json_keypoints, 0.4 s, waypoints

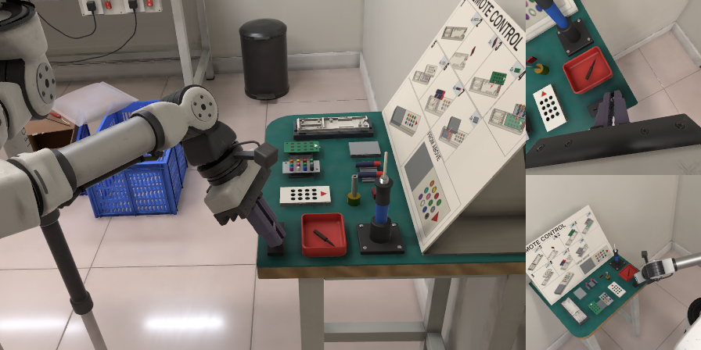R 624 -114 29, 48 -14 -87, -28 -96 0, 5. Base. Camera 669 -721 570, -7 81 -58, 100 4 -7
{"arm": {"points": [566.2, -97.1, 132.9, 627.3, -101.3, 29.0, 620.2, -125.8, 28.9]}, "base": [0.0, 0.0, 0.000]}

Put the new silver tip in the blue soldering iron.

{"arm": {"points": [603.9, -96.1, 275.4, 664.6, -99.7, 171.4, 659.9, -119.5, 171.3]}}
